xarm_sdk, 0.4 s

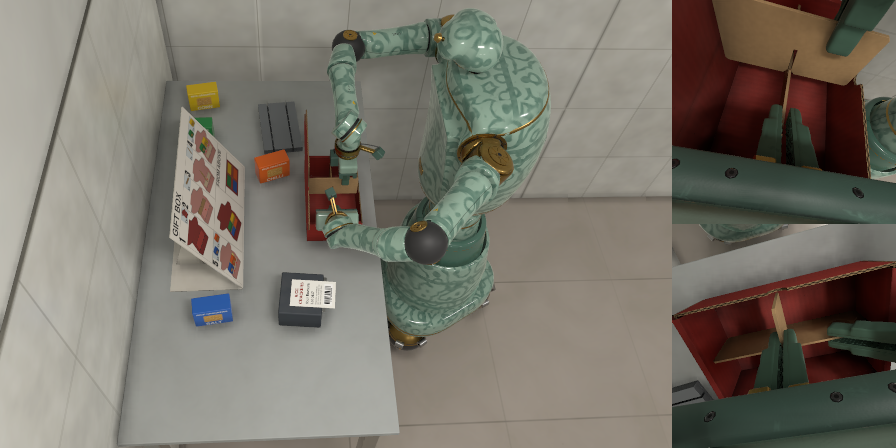R 395 103 973, -2 1 -100, 0 100 1, 2. L 427 169 921, -1 -78 -62, -100 1 0, 7. Base. Camera 563 1187 2352, -8 -56 -83, -100 6 5
right.set_servo_cartesian([395.4, 103.1, 972.5, 179.7, -0.9, 179.8])
right.set_gripper_position(16)
left.set_servo_cartesian([427.3, 168.7, 921.2, 179.9, -51.6, -90.4])
left.set_gripper_position(51)
base.move(0.0, 0.0, 0.0)

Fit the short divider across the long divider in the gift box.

right.set_servo_cartesian([395.2, 102.8, 962.2, 179.7, -0.9, 179.8])
right.set_gripper_position(0)
left.set_servo_cartesian([427.4, 168.6, 921.3, 180.0, -51.6, -90.5])
left.set_gripper_position(64)
